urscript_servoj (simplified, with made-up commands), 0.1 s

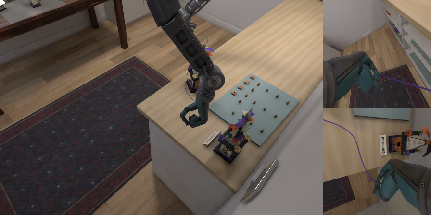R joints 27 59 -74 75 37 -54 -3, 343 -553 937, -40 -70 -59, 62 26 -74, 0, tips 18 39 106, 20 49 107, 7 45 63, -11 43 56. L joints -11 -2 -106 46 3 -73 -149, -138 42 789, 6 -19 -98, 24 -95 20, 0, tips 17 -39 105, 20 -48 107, 7 -45 63, -10 -43 56. Torso joints 686. Base. Camera 608 -936 1612, -44 44 -79, 70 72 1
right: servoj([0.4663, 1.0325, -1.2927, 1.3062, 0.6463, -0.9463, -0.0470])
right: rq_move(255)
right: set_thumb([0.018, 0.039, 0.106])
right: set_index([0.020, 0.049, 0.107])
right: set_middle([0.007, 0.045, 0.063])
right: set_ring([-0.011, 0.043, 0.056])
left: servoj([-0.1861, -0.0303, -1.8465, 0.8078, 0.0561, -1.2713, -2.5995])
left: rq_move(255)
left: set_thumb([0.017, -0.039, 0.105])
left: set_index([0.020, -0.048, 0.107])
left: set_middle([0.007, -0.045, 0.063])
left: set_ring([-0.010, -0.043, 0.056])
set_torso([0.686])
set_base([0.000, 0.000, 0.0000])

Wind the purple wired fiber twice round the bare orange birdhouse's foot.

right: servoj([0.5047, 1.0212, -1.3209, 1.4029, 0.6050, -1.0601, -0.1229])
right: set_thumb([0.019, 0.047, 0.102])
right: set_index([0.022, 0.041, 0.102])
left: servoj([-0.1947, -0.0199, -1.8656, 0.8098, -0.0015, -1.2604, -2.5785])
left: set_thumb([0.018, -0.047, 0.101])
left: set_index([0.021, -0.041, 0.102])
